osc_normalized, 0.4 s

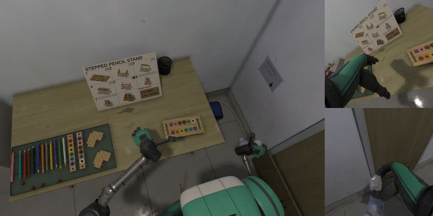R 305 -574 616, 37 -54 -76, -79 -61 5, 46, tips 15 15 124, 24 77 125, 6 76 125, -11 43 56, -22 42 51. L 534 90 956, 0 0 -100, -100 0 0, 96, tips 15 12 123, 21 -106 124, 4 -106 125, -12 -107 122, -28 -104 102. Base. Camera 236 159 1937, 39 -20 -90, -44 -90 1

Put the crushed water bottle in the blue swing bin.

[0.000, 0.000, 0.000, 0.000, 0.000, 0.000, 0.34, 0.000, 0.000, 0.000, 0.000, 0.000, 0.000, 0.000, 0.000, 0.000, 0.000, 0.000, 0.000, 0.000, 0.000, 0.000, 0.000, 0.002, 0.000, 0.000, 0.000, 0.000, -1.00, 0.000, 0.000, 0.000, 0.000, 0.000, 0.000, 0.000, 0.000, 0.000, 0.000, 0.000, 0.000, 0.000, 0.000, 0.000, -0.003, -0.280, 0.118]
